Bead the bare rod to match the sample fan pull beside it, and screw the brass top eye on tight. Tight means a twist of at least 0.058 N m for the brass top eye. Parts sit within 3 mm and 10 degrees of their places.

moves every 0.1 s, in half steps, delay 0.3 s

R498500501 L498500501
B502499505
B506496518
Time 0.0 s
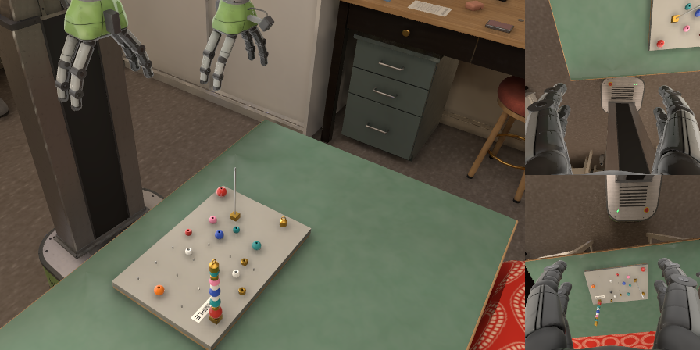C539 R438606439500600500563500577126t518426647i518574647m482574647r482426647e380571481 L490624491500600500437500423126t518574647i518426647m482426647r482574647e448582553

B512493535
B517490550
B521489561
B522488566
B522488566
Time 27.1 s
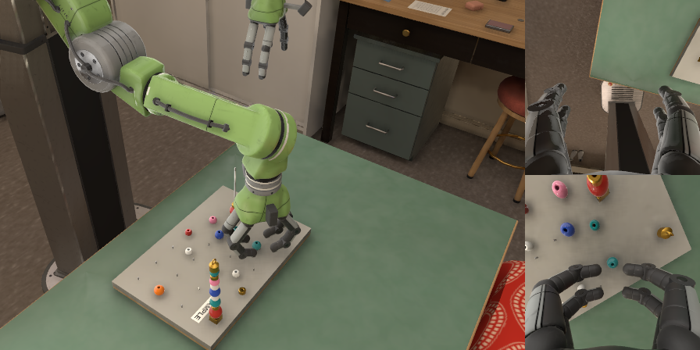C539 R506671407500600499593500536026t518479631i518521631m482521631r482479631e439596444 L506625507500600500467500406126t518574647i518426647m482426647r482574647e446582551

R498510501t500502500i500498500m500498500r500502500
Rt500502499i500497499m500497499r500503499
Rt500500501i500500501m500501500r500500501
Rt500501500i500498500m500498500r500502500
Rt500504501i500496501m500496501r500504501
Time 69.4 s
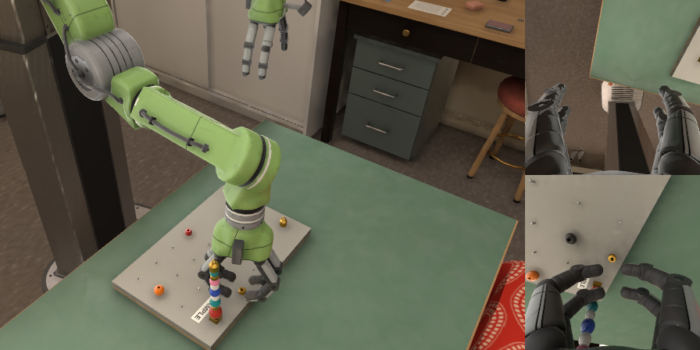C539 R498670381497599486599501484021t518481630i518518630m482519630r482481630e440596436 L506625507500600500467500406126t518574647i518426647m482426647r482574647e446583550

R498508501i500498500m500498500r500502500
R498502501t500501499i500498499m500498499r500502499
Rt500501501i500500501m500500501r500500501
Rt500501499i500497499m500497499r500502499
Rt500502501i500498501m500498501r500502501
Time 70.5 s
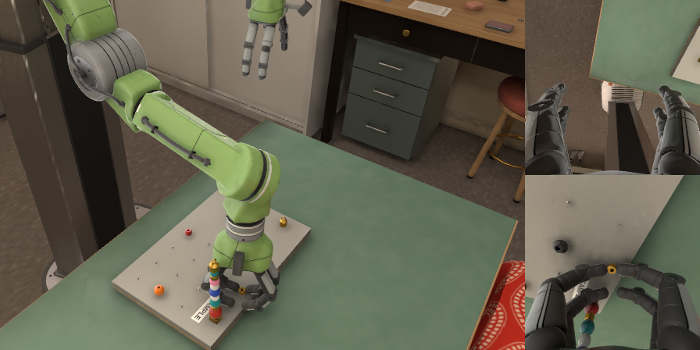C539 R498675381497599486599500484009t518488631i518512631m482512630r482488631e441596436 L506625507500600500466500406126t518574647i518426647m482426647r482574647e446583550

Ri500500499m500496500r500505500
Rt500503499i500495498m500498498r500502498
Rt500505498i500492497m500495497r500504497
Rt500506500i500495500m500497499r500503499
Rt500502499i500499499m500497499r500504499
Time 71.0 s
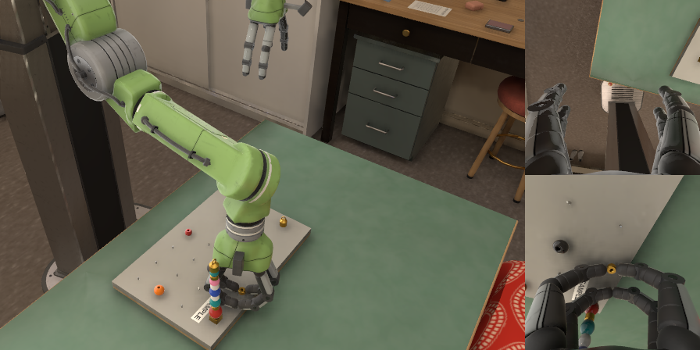C539 R498675381497599486599500484011t518486631i518512631m482507631r482493631e441596436 L506625507500600500466500406126t518574647i518426647m482426647r482574647e446583550

Rt500503498i500496497m500495497r500506497
hold
Rt500504498i500494497m500493496r500507496
Rm500493497r500507497
hold
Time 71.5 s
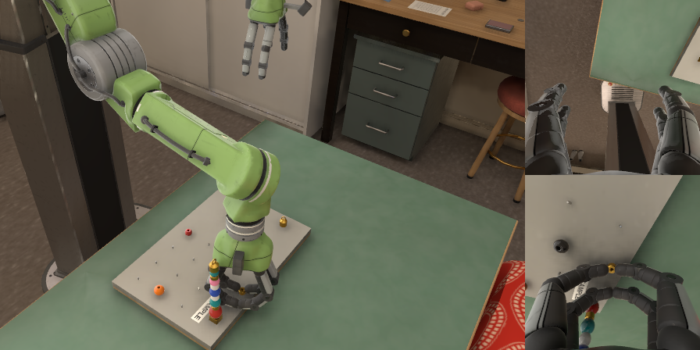C539 R498675381497599486599500484007t518488630i518511630m482506630r482494631e441596436 L506625507500600500466500406126t518574647i518426647m482426647r482574647e446583550

hold
R498492501
R498482501
R498464501
R499446503
R499424503
R498406501
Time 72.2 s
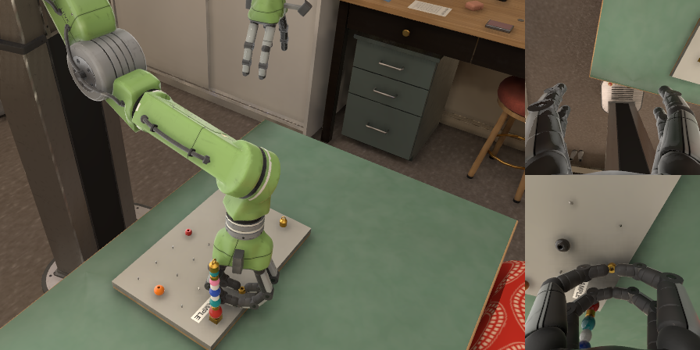C539 R498673381497599486599500484006t518489630i518511630m482506631r482494631e440596437 L506625507500600500467500406126t518574647i518426647m482426647r482574647e446583550

R500396500
R499392503
R498394513
R496402528
R493418556
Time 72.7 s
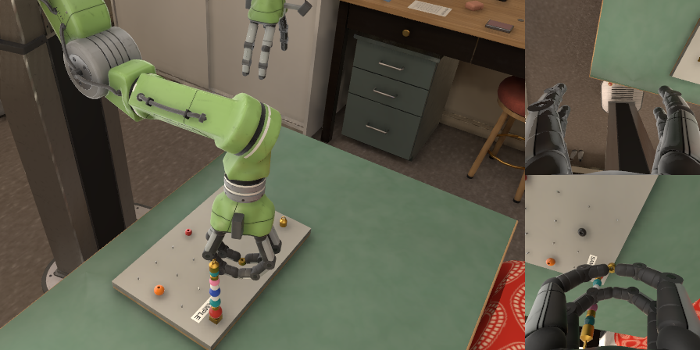C539 R498650381498599486599500484006t518489630i518511630m482506631r482494631e439595437 L506625507500600500467500406126t518574647i518426647m482426647r482574647e446583550

R489432580
R488444595
R490454601
R487464604
R485476606
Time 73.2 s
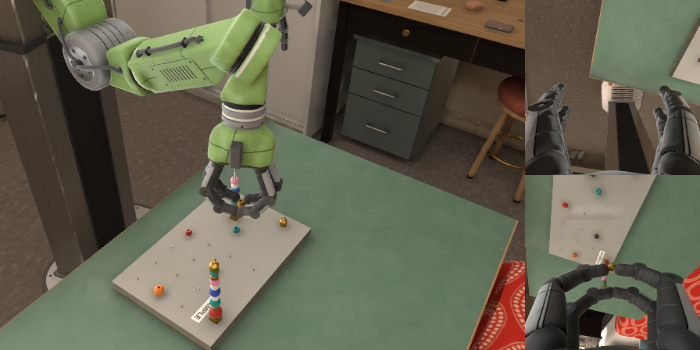C539 R496627394498599485599499484006t518488630i518511630m482506631r482494631e436593444 L506625507500600500467500406126t518574647i518426647m482426647r482574647e446583550

R486502603
R488530590
R492556559
R495568526
R498558508
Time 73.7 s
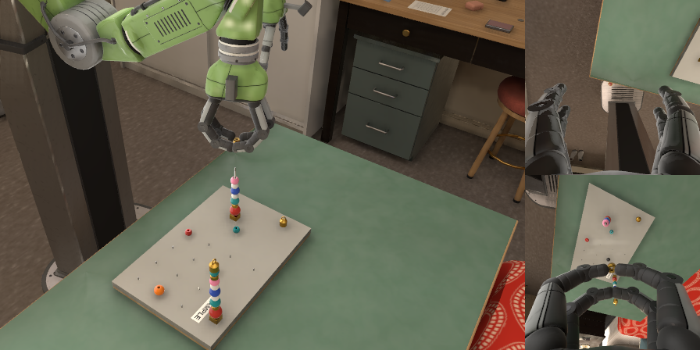C539 R493622421498599485599500484006t518488630i518511630m482506631r482494631e427592454 L506625507500600500466500406126t518574647i518426647m482426647r482574647e447583550

R498540501
R498520501
R496506500
R497500502
hold
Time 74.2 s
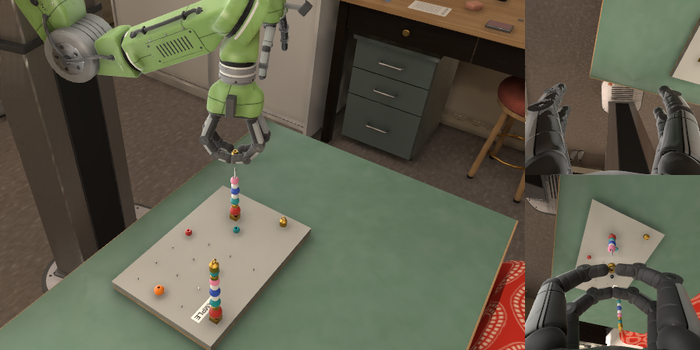C539 R493636427497599486599501484006t518488630i518511630m482506631r482494631e424599455 L507625507500600500467500406126t518574647i518426647m482426647r482574647e446583550

Re488468503
Re488468503
hold
hold
R499510503
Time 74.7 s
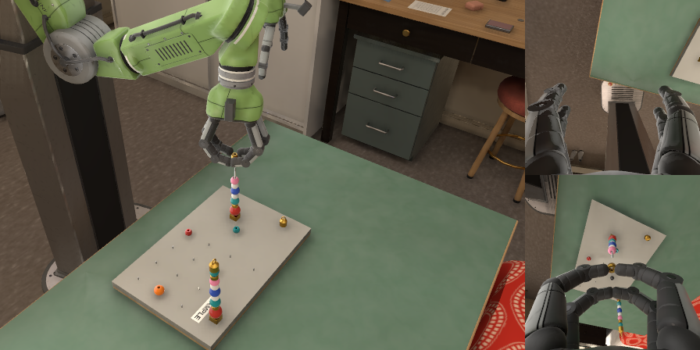C539 R493637427497599486599500484006t518488630i518511630m482506631r482494631e424599455 L506625507500600500466500406126t518574647i518426647m482426647r482574647e447583550

R500520504
R500522504
R498518501
R497516499
R498518501
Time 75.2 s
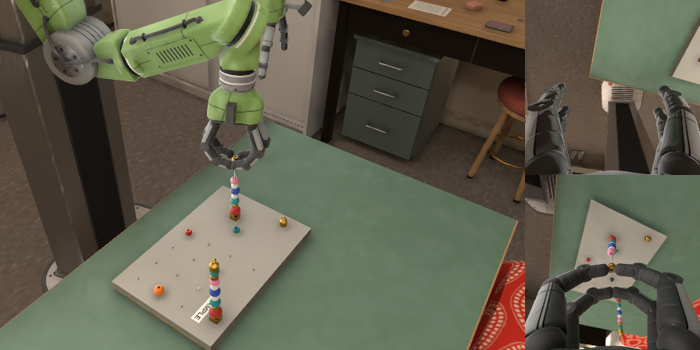C539 R493640427497599486599500484006t518488630i518511630m482506631r482494631e423600455 L506625507500600500467500406126t518574647i518426647m482426647r482574647e446583550

R498520501
R498524501t500503499i500496498m500495498r500505498
R498520501t500501499i500498499m500498499r500502499
R497514499t500499500i500501500m500501500r500499500
R497508499t500498500i500502500
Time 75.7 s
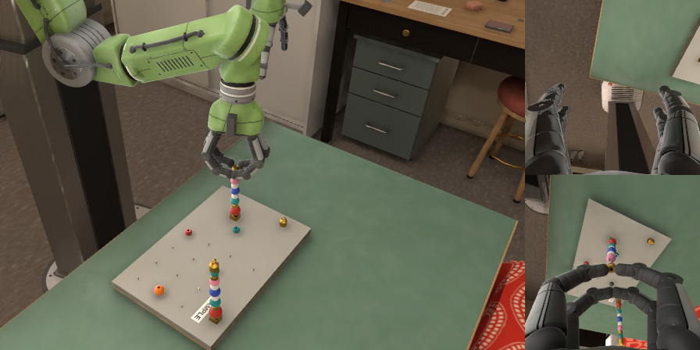C539 R493645427497599486599501484006t518488630i518511630m482506631r482494631e422601456 L506625507500600500466500406126t518574647i518426647m482426647r482574647e446583550

R498506501t500497500i500503500m500502499r500498499
Rt500494500i500506500m500509499r500491499
Ri500506500m500510499r500490499
Rt500497500i500504500m500509500
hold
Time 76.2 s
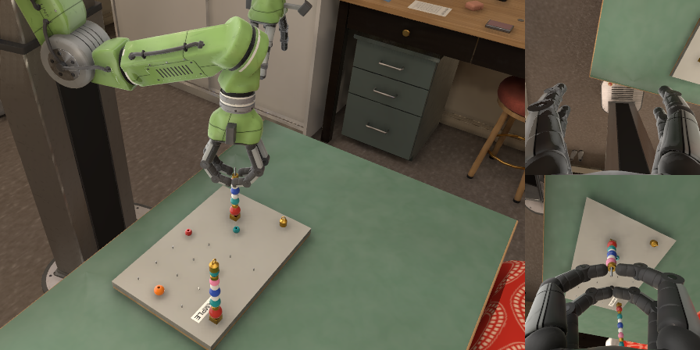C539 R493649427497599486599501484011t518486631i518513630m482508631r482492631e422602456 L506625507500600500467500406126t518574647i518426647m482426647r482574647e446583550

R498496501i500501500r500498500
R498484501t500499500i500502500m500502500r500498500
R497470499
R496466493503508498500
R496470486506520499500
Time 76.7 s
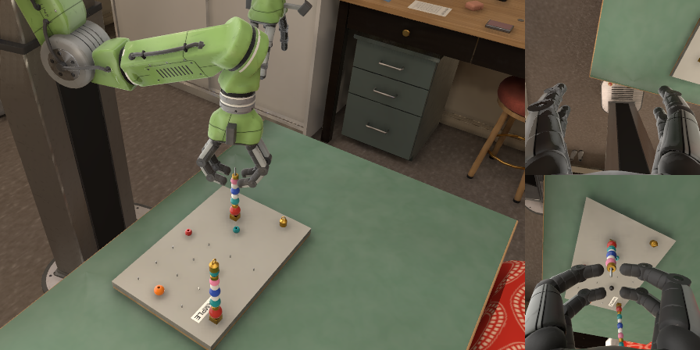C539 R493648427497599486599500484020t518482631i518518630m482518631r482483630e422601456 L506625507500600500467500406126t518574647i518426647m482426647r482574647e446583550

R496486479509528499500
R497504476511532498500
R496524474510534496500
R498538473508534495500
R495562477508530495500
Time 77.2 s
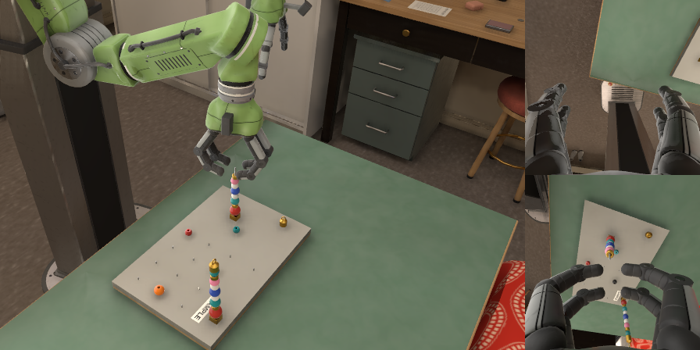C539 R492642424497600491595500469022t518481631i518519630m482519631r482481630e425600454 L506625507500600500466500406126t518574647i518426647m482426647r482574647e447583550

R497582483507524496500
R497584492502514496500
R498572497
R498554501
R499536503499500498500
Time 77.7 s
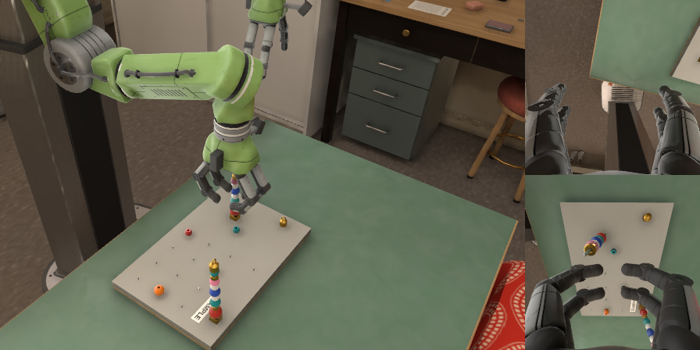C539 R492658418499600500583501445022t518481631i518519630m482519631r482481630e424602452 L506625507500600500467500406126t518574647i518426647m482426647r482574647e446583550

R498520504
R497508502
hold
hold
hold
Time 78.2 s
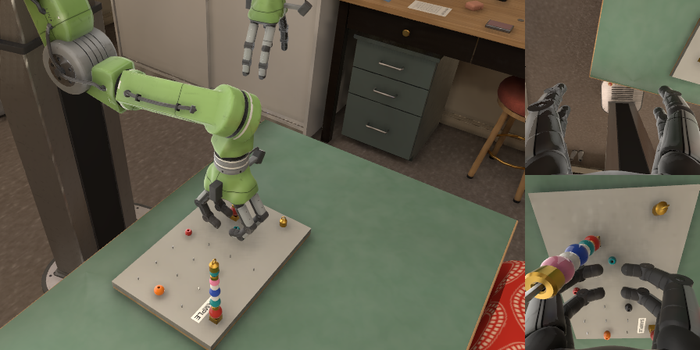C539 R492669418499600500583500444022t518481631i518519630m482519631r482481630e423603453 L506625507500600500466500406126t518574647i518426647m482426647r482574647e446583550

R500512500
R500524500
R498528501
R498526501t500502500i500498500m500498500r500502500
R500516500t500503499i500497499m500497499r500503499
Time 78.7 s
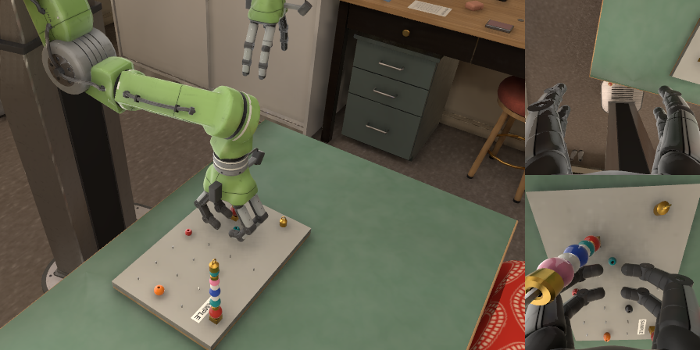C539 R492671418499600500583500444022t518481631i518519630m482519631r482481630e424603453 L506625507500600500467500406126t518574647i518426647m482426647r482574647e446583550

R498508501t500502500i500498500m500498500r500502500
Rt500502499i500498499m500498499r500502499
Rt500500501i500500501m500500501r500500501
R498500501t500501501i500498501m500498501r500502501
Rt500504501i500496501m500496501r500504501
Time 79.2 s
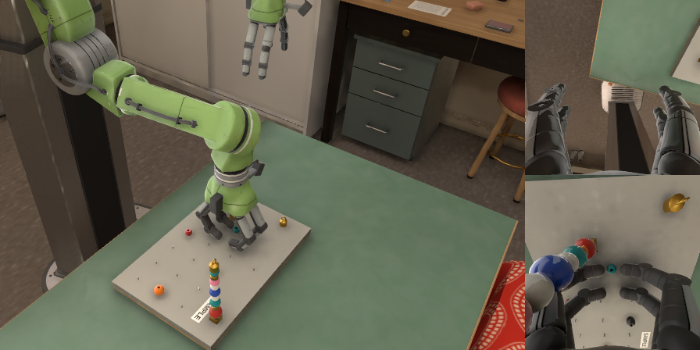C539 R492676418500600500583500444018t518484630i518517630m482517630r482483630e424603452 L506625507500600500467500406126t518574647i518426647m482426647r482574647e446583550

Ri500495500m500495500r500505500
Rt500505500i500495500m500494500r500505500
Rt500501500i500495500m500494500r500505500
Rt500498500i500500499m500495500r500505500
Rt500498499i500500499m500494500r500505500
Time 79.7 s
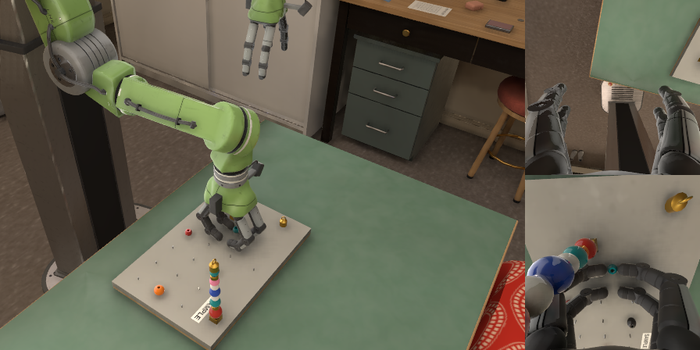C539 R492676418500600500583500444011t518487631i518514631m482513631r482487631e424603452 L506625507500600500467500406126t518574647i518426647m482426647r482574647e446583550

Rt500501499i500498499m500498500
Rt500504498i500495498m500497498r500502498
Rt500505498i500492497m500496496r500504496
hold
Rt500504498m500496497
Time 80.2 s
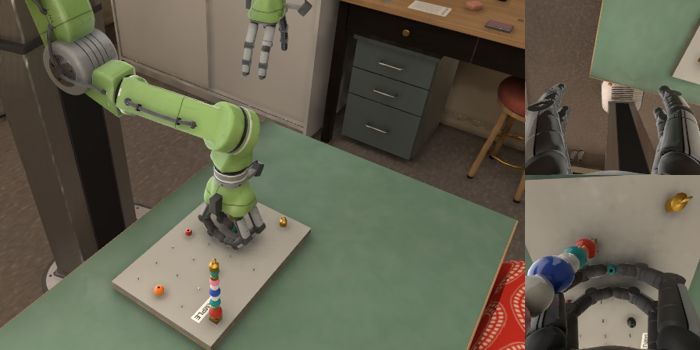C539 R492676418500600500583500444010t518486631i518513631m482507631r482493631e424603452 L506625507500600500466500406126t518574647i518426647m482426647r482574647e446583550

Rm500496498r500504498
hold
hold
R498494501
R498486501
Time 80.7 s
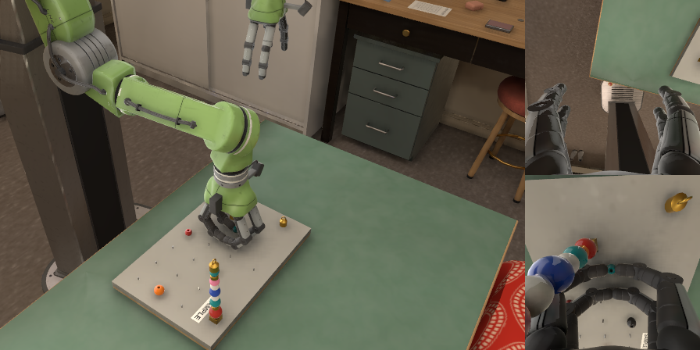C539 R492676418500600500583500444008t518487631i518511631m482506629r482494629e424603452 L506625507500600500466500406126t518574647i518426647m482426647r482574647e446583550

R498470501
R498454501
R500436500
R499426503
R500418507
R498414515
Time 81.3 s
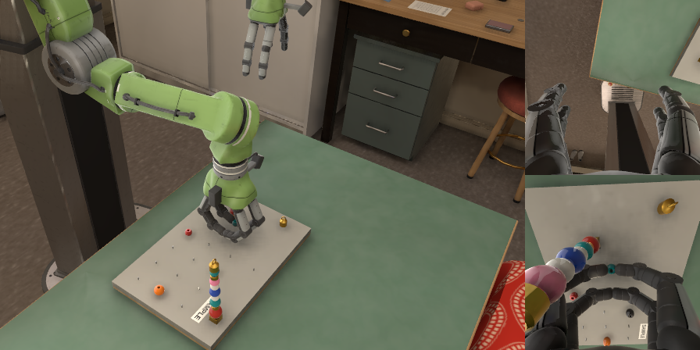C539 R492668418500600499583500444008t518487631i518511631m482506629r482494629e423603453 L506625507500600500466500406126t518574647i518426647m482426647r482574647e446583550

R498414523
R496418528
R496428531
R496442528
R497462525
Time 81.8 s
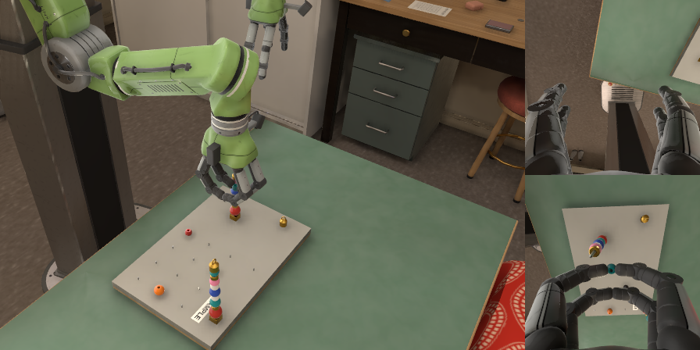C539 R492646421500600499583499444008t518487631i518511631m482506629r482494629e423601453 L506625507500600500467500406126t518574647i518426647m482426647r482574647e447583550

R497480518
R497494511
Re500494500
R498502501
hold
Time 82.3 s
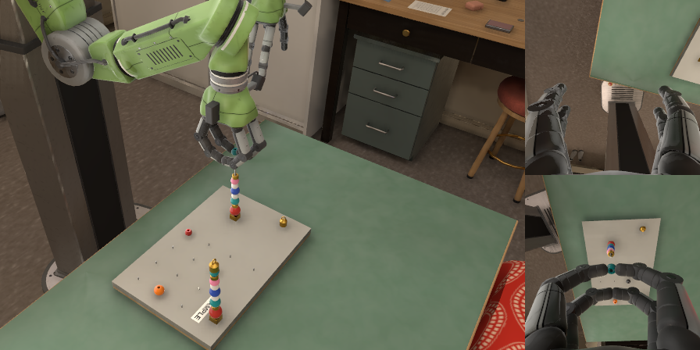C539 R491635427500600499583500444008t518487631i518511631m482506629r482494629e423599454 L506625507500600500466500406126t518574647i518426647m482426647r482574647e447583550

hold
hold
hold
R499514503
R501530502
R500534500
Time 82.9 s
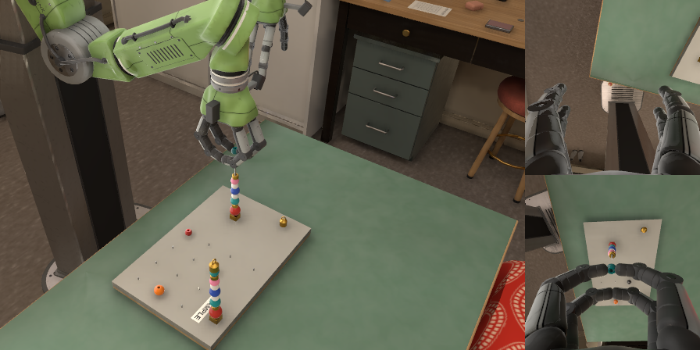C539 R491636428500600500583500444008t518487631i518511631m482506629r482494629e423599454 L506625507500600500466500406126t518574647i518426647m482426647r482574647e446583550

R500528500
R498522501
R498518501
R498512501
R498510501t500503499i500495498m500497499r500503499
